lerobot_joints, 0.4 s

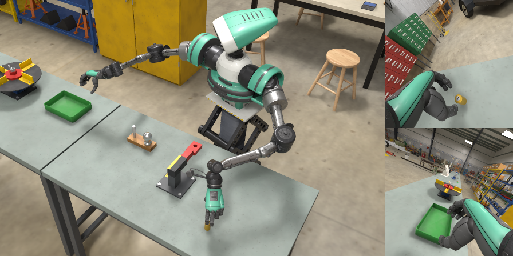R joints 39 65 -26 96 15 -87 93, 547 -555 202, 36 -23 -90, 18 -93 32, 57, tips 15 11 124, 21 83 125, 4 82 125, -12 82 121, -28 84 109. L joints 69 55 -70 81 -141 74 -104, 607 404 80, 3 2 -100, -71 -71 -3, 43, tips 15 -18 124, 23 -75 125, 6 -76 125, -10 -40 66, -21 -39 60. Torso joints 307. Base. Camera 1394 1057 1482, -53 -52 -66, -71 70 2
{"right_j1.pos": 38.6, "right_j2.pos": 65.5, "right_j3.pos": -25.6, "right_j4.pos": 96.3, "right_j5.pos": 14.7, "right_j6.pos": -87.5, "right_j7.pos": 93.0, "right_grip.pos": 59, "right_thumb_x.pos": 15.1, "right_thumb_y.pos": 11.1, "right_thumb_z.pos": 124.3, "right_index_x.pos": 21.2, "right_index_y.pos": 82.8, "right_index_z.pos": 125.1, "right_middle_x.pos": 3.8, "right_middle_y.pos": 82.3, "right_middle_z.pos": 125.4, "right_ring_x.pos": -12.2, "right_ring_y.pos": 82.4, "right_ring_z.pos": 121.4, "right_little_x.pos": -27.7, "right_little_y.pos": 84.4, "right_little_z.pos": 108.8, "left_j1.pos": 68.6, "left_j2.pos": 54.8, "left_j3.pos": -69.9, "left_j4.pos": 80.9, "left_j5.pos": -141.1, "left_j6.pos": 74.1, "left_j7.pos": -104.5, "left_grip.pos": 45, "left_thumb_x.pos": 15.1, "left_thumb_y.pos": -17.9, "left_thumb_z.pos": 124.0, "left_index_x.pos": 23.5, "left_index_y.pos": -75.4, "left_index_z.pos": 125.2, "left_middle_x.pos": 6.0, "left_middle_y.pos": -76.0, "left_middle_z.pos": 124.8, "left_ring_x.pos": -9.8, "left_ring_y.pos": -40.1, "left_ring_z.pos": 66.0, "left_little_x.pos": -21.4, "left_little_y.pos": -39.3, "left_little_z.pos": 59.7, "t1.pos": 307.1, "forward.pos": 0.0, "left.pos": 0.0, "turn_left.pos": 0.0}

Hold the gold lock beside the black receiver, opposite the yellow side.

{"right_j1.pos": 38.6, "right_j2.pos": 65.4, "right_j3.pos": -25.6, "right_j4.pos": 96.3, "right_j5.pos": 14.7, "right_j6.pos": -87.4, "right_j7.pos": 93.0, "right_grip.pos": 59, "right_thumb_x.pos": 15.3, "right_thumb_y.pos": 11.1, "right_thumb_z.pos": 124.1, "right_index_x.pos": 21.3, "right_index_y.pos": 82.6, "right_index_z.pos": 125.1, "right_middle_x.pos": 3.8, "right_middle_y.pos": 82.2, "right_middle_z.pos": 125.4, "right_ring_x.pos": -12.2, "right_ring_y.pos": 82.6, "right_ring_z.pos": 121.4, "right_little_x.pos": -27.7, "right_little_y.pos": 84.6, "right_little_z.pos": 108.8, "left_j1.pos": 68.9, "left_j2.pos": 53.0, "left_j3.pos": -70.0, "left_j4.pos": 77.7, "left_j5.pos": -140.0, "left_j6.pos": 75.3, "left_j7.pos": -104.9, "left_grip.pos": 45, "left_thumb_x.pos": 15.3, "left_thumb_y.pos": -17.6, "left_thumb_z.pos": 124.0, "left_index_x.pos": 23.4, "left_index_y.pos": -75.8, "left_index_z.pos": 125.2, "left_middle_x.pos": 6.0, "left_middle_y.pos": -76.2, "left_middle_z.pos": 124.9, "left_ring_x.pos": -9.9, "left_ring_y.pos": -40.0, "left_ring_z.pos": 65.2, "left_little_x.pos": -20.8, "left_little_y.pos": -39.3, "left_little_z.pos": 58.9, "t1.pos": 307.2, "forward.pos": 0.0, "left.pos": -0.1, "turn_left.pos": 0.0}
